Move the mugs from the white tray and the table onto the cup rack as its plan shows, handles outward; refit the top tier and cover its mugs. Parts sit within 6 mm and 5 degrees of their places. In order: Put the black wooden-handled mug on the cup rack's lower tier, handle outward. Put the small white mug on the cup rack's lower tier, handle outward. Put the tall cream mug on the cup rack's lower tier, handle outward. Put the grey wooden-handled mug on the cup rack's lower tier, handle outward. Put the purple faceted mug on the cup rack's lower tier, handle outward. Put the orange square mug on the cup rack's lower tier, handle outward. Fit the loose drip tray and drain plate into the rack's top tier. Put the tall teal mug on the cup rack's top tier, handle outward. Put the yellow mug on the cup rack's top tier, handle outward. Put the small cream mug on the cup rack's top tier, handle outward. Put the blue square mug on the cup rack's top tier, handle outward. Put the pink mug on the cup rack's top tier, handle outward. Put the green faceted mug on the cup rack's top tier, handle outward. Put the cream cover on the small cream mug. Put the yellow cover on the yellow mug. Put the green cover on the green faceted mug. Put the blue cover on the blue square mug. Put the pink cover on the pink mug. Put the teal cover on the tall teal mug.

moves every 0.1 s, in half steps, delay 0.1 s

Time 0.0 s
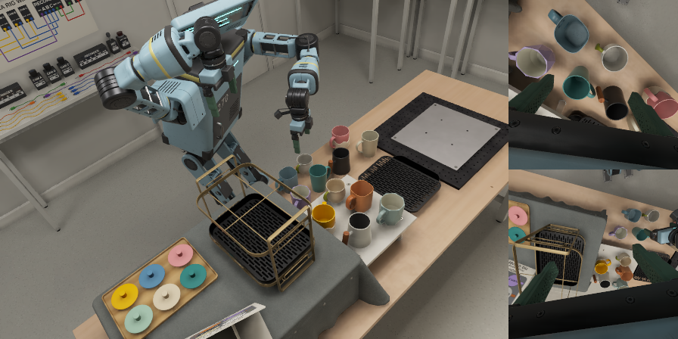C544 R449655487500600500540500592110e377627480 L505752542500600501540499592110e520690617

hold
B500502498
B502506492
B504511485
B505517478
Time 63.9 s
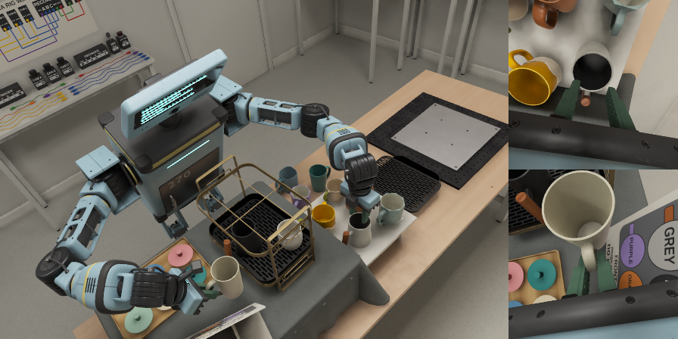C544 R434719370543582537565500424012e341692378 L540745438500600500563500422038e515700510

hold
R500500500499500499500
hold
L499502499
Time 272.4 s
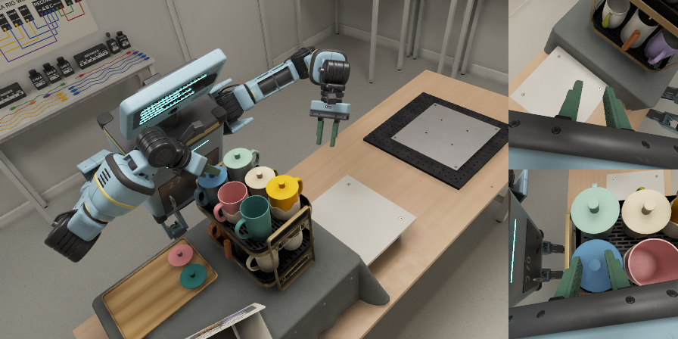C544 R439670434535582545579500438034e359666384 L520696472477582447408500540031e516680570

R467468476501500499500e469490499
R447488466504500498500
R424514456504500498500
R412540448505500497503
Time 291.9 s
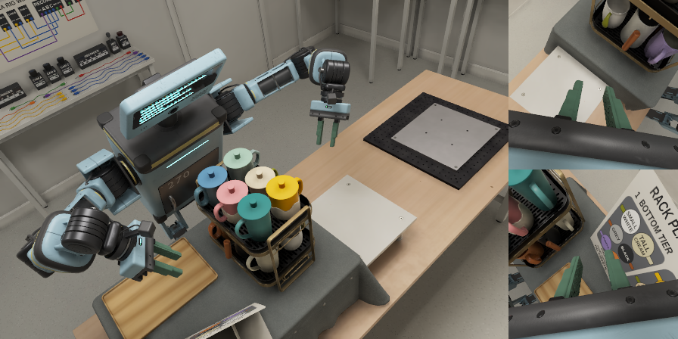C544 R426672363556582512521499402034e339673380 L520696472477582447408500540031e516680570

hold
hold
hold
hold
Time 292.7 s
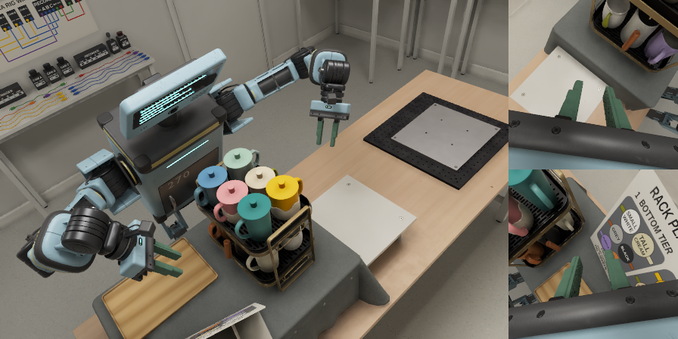C544 R426672363556582511521499402034e339673380 L520696472477582447408500540031e516680570

done
